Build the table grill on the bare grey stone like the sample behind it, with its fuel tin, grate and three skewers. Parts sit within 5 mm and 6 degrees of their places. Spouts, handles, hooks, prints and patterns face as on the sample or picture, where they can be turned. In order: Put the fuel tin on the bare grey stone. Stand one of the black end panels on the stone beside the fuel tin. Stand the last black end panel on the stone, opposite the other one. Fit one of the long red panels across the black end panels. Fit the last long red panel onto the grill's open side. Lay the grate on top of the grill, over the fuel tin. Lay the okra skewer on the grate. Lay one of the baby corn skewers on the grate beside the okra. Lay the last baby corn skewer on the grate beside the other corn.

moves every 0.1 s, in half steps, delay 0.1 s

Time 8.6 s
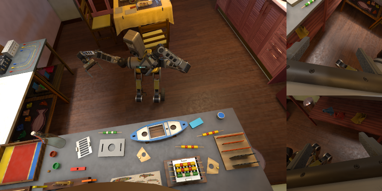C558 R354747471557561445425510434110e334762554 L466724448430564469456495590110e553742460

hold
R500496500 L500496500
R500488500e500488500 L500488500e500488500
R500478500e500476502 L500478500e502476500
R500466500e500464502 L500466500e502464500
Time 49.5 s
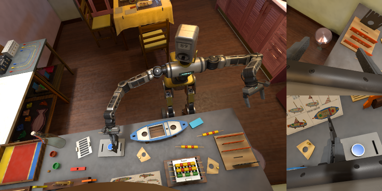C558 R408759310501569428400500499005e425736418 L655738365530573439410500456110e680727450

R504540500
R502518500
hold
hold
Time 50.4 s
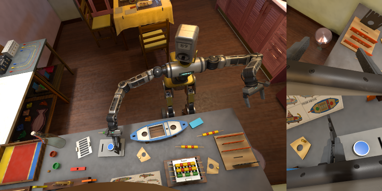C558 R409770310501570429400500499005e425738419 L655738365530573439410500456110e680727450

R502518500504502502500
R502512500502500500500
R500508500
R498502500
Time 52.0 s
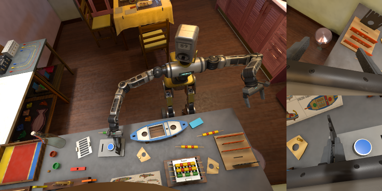C558 R409776310500569428400500499005e425739420 L655738365530573439410500456110e680727450

hold
R500510498
R500520500500500500527
R500518500
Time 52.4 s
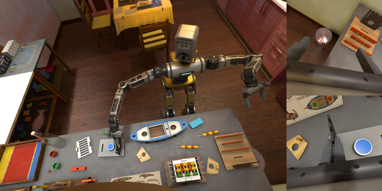C558 R409777310500569428400499499005e425739420 L655738365530573439410500456110e680727450

hold
hold
R500498502
R500480504
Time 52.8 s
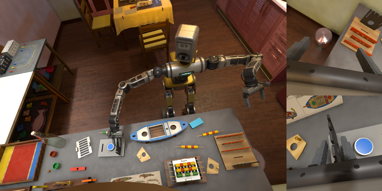C558 R409779310500569428400499499032e425740420 L655738365530573439410500456110e680727450

R500462506
R500448508
R500442510
R496438516500498500500
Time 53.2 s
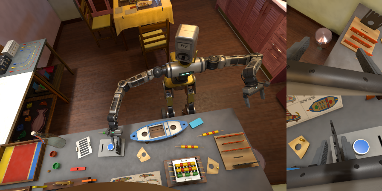C558 R409770311500569428400499499032e424737421 L655738365530573439410500456110e680727450

R488436524500492500497
R473440540500484500500
R461448557500476500500
R455450565500472500500
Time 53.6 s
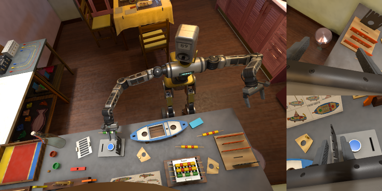C558 R405757318506569428400499491029e423733425 L655738365530573439410500456110e680727450

R453450565500472498500
R455454561500474500500
R459458557500476500500
R471468544502480500500
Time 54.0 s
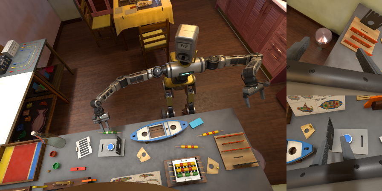C558 R395746332520569431404499471029e422730428 L655738365530573439410500456110e680727450

R480482528502486500500
R490492512
hold
hold
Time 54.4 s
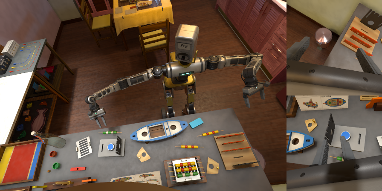C558 R391742338527569433407500463029e423730423 L655738365530573439410500456110e680727450

hold
R500502500
hold
hold
B500500504
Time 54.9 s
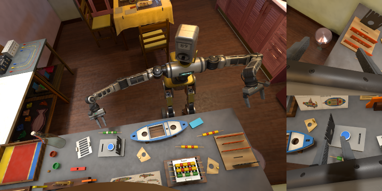C558 R391742338526569433407500463029e423730423 L655738365530573439410500456110e680727450

B500500511
B500500519
B500500527
R502500498 L502500502 B500500534
